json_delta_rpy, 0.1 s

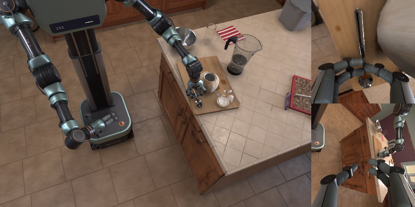R 526 40 194, -45 74 -51, 8 59 80, 26, tips 0 -22 146, 12 21 146, -12 21 146. L 454 571 31, 20 15 -97, 31 93 21, 1, tips 0 11 129, 12 -9 130, -12 -5 130. Camera 1090 21 1234, -48 21 -85, 35 94 3

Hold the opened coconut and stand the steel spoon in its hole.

{"left": {"position": {"x": -1.4, "y": -1.5, "z": 6.7}, "grip": 0.00, "thumb": {"thumb_x": 0.0, "thumb_y": -1.2, "thumb_z": 0.0}}}
